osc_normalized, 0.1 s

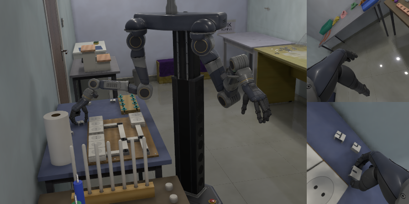R 332 -476 19, 1 0 -100, 87 -49 0, 44, tips 15 17 125, 24 76 125, 6 77 125, -10 40 66, -21 39 59. L 268 538 216, 0 0 -100, -50 -87 0, 96, tips 15 12 123, 21 -106 124, 4 -106 125, -13 -107 122, -28 -104 102. Base. Camera 1607 1015 772, -76 -56 -33, -58 81 -6

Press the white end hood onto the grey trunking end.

[0.000, 0.000, 0.000, 0.000, 0.000, 0.000, 0.21, 0.000, 0.031, 0.000, 0.000, -0.031, 0.000, -0.005, -0.035, 0.000, 0.000, 0.000, 0.000, 0.000, 0.000, 0.000, 0.000, 0.000, 0.000, 0.000, 0.000, 0.000, -1.00, 0.000, 0.000, 0.000, 0.000, 0.000, 0.000, 0.000, 0.000, 0.000, 0.000, 0.000, 0.000, 0.000, 0.000, 0.000, 0.000, 0.000, 0.000]
